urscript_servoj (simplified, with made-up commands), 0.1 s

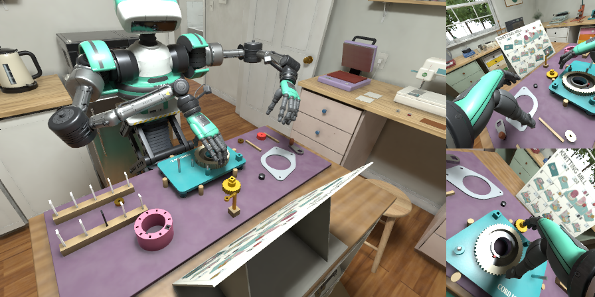R joints 77 32 -67 114 46 -89 59, 484 -15 101, 0 1 -100, 98 22 0, 96, tips 15 -15 120, 21 113 119, 4 116 118, -12 119 114, -28 116 93. L joints 102 78 -90 101 122 -46 -7, 521 252 179, 0 -47 -88, -88 41 -22, 96, tips 15 12 123, 21 -106 124, 4 -106 125, -13 -107 122, -28 -104 102. Torso joints 227. Base. Camera 1005 -380 558, -64 52 -57, 61 79 4
right: servoj([1.3385, 0.5611, -1.1711, 1.9851, 0.7970, -1.5458, 1.0308])
right: rq_move(0)
right: set_thumb([0.015, -0.015, 0.120])
right: set_index([0.021, 0.113, 0.119])
right: set_middle([0.004, 0.116, 0.118])
right: set_ring([-0.012, 0.119, 0.114])
right: set_little([-0.028, 0.116, 0.093])
left: servoj([1.7819, 1.3598, -1.5679, 1.7650, 2.1289, -0.8085, -0.1268])
left: rq_move(0)
left: set_thumb([0.015, 0.012, 0.123])
left: set_index([0.021, -0.106, 0.124])
left: set_middle([0.004, -0.106, 0.125])
left: set_ring([-0.013, -0.107, 0.122])
left: set_little([-0.028, -0.104, 0.102])
set_torso([0.227])
set_base([0.000, 0.000, 0.0000])

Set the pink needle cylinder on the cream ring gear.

right: servoj([1.3497, 0.6919, -1.0965, 1.9531, 0.9513, -1.4287, 0.7746])
right: set_thumb([0.015, -0.024, 0.116])
right: set_index([0.021, 0.117, 0.117])
right: set_middle([0.004, 0.118, 0.119])
right: set_little([-0.028, 0.116, 0.094])
left: servoj([1.7831, 1.3598, -1.5671, 1.7646, 2.1290, -0.8101, -0.1261])
set_base([0.000, 0.000, 0.0004])
